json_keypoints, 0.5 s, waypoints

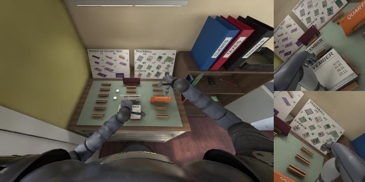R 557 -216 175, 17 0 -99, 99 -1 17, 96, tips 15 -19 120, 21 113 120, 4 113 121, -13 114 118, -27 106 101. L 407 54 72, 4 4 -100, -100 5 -4, 89, tips 15 11 123, 21 -92 125, 4 -93 125, -12 -92 122, -27 -88 109. Base. Head 0 54. Camera 122 0 716, 58 0 -81, 0 -100 0
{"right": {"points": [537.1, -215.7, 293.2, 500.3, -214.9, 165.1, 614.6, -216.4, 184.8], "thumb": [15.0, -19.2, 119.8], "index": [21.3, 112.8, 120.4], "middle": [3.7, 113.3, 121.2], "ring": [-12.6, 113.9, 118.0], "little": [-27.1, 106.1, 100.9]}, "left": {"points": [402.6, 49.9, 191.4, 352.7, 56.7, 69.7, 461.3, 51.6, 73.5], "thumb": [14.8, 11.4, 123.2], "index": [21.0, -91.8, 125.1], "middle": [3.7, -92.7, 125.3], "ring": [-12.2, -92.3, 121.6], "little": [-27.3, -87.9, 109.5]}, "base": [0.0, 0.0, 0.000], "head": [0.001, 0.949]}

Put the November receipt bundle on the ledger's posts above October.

{"right": {"points": [537.5, -215.7, 293.1, 500.6, -214.9, 165.0, 614.9, -216.3, 184.7], "thumb": [14.9, -20.0, 119.0], "index": [21.2, 113.0, 120.8], "middle": [3.8, 113.3, 121.2], "ring": [-12.6, 114.2, 117.9], "little": [-28.0, 109.3, 98.5]}, "left": {"points": [402.5, 49.9, 218.6, 349.0, 56.9, 96.7, 464.8, 51.5, 100.7], "thumb": [14.8, 17.6, 119.8], "index": [21.0, -97.3, 125.0], "middle": [3.7, -98.0, 125.3], "ring": [-12.3, -98.1, 121.7], "little": [-27.5, -92.6, 108.4]}}
